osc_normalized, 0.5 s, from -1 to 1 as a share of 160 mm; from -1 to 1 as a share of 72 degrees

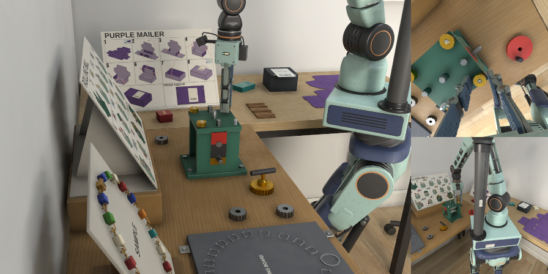R 358 258 174, 0 0 -100, 24 -97 0, 34. Base. Camera -116 1446 633, 37 -83 -41, -91 -42 3

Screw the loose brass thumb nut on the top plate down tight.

[0.002, -0.004, -0.001, 0.000, -0.001, 0.822, 0.50, 0.000, 0.000, 0.000]
